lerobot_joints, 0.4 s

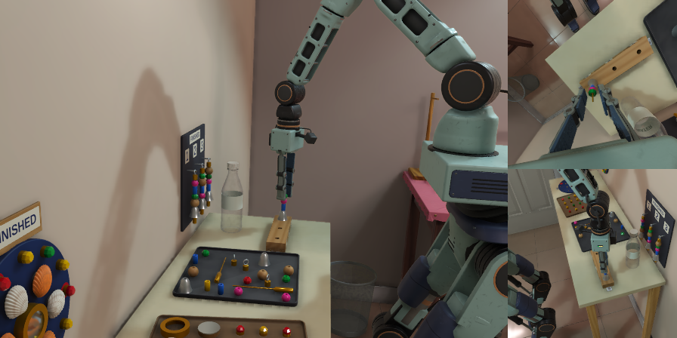R joints 26 42 2 111 -3 27 -1, 444 -189 110, 0 0 -100, 35 94 0, 29. Torso joints 390. Base. Camera 341 1151 499, 14 -96 -24, -99 -15 4
{"j1.pos": 26.5, "j2.pos": 41.7, "j3.pos": 2.3, "j4.pos": 111.2, "j5.pos": -3.4, "j6.pos": 27.1, "j7.pos": -1.2, "grip.pos": 21, "t1.pos": 389.7, "forward.pos": 0.0, "left.pos": 0.0, "turn_left.pos": 0.0}

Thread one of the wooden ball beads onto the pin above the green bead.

{"j1.pos": 25.1, "j2.pos": 41.7, "j3.pos": 2.5, "j4.pos": 105.9, "j5.pos": -2.9, "j6.pos": 32.6, "j7.pos": -0.3, "grip.pos": 21, "t1.pos": 389.7, "forward.pos": -0.1, "left.pos": -0.1, "turn_left.pos": 0.0}
